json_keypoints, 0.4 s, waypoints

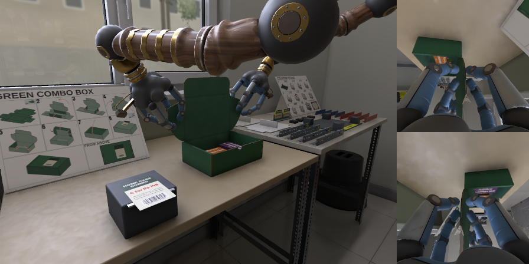R 664 -107 924, 12 62 -78, -62 66 43, 31, tips 0 -24 179, 24 0 179, 0 26 179, -24 0 179. L 665 223 923, 11 -61 -78, 62 66 -42, 29, tips 0 23 179, 26 0 179, 0 -26 179, -26 0 179. Base. Camera 57 583 1067, 76 -59 -26, -62 -79 -1
{"right": {"points": [649.4, -181.0, 1017.4, 679.3, -123.5, 913.3, 647.7, -90.2, 935.0], "thumb": [0.0, -24.4, 178.9], "index": [23.6, 0.3, 179.3], "middle": [0.3, 26.0, 179.0], "ring": [-23.8, -0.4, 179.1]}, "left": {"points": [651.0, 296.5, 1017.0, 680.0, 239.1, 912.7, 649.4, 206.9, 933.5], "thumb": [0.0, 22.6, 179.5], "index": [25.9, 0.1, 179.0], "middle": [-0.4, -26.2, 179.2], "ring": [-26.1, -0.4, 179.2]}, "base": [0.0, 0.0, 0.000]}

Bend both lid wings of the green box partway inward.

{"right": {"points": [649.2, -173.0, 1015.3, 674.7, -110.6, 914.5, 652.5, -87.2, 929.7], "thumb": [0.0, -16.2, 179.0], "index": [14.8, 0.3, 179.1], "middle": [0.3, 18.1, 179.1], "ring": [-15.4, -0.4, 178.8]}, "left": {"points": [650.1, 288.9, 1014.4, 676.4, 229.1, 911.7, 651.5, 202.6, 928.7], "thumb": [0.0, 22.6, 178.5], "index": [17.0, 0.1, 179.1], "middle": [-0.4, -16.6, 179.3], "ring": [-16.5, -0.4, 179.3]}, "base": [0.0, -0.1, 0.000]}
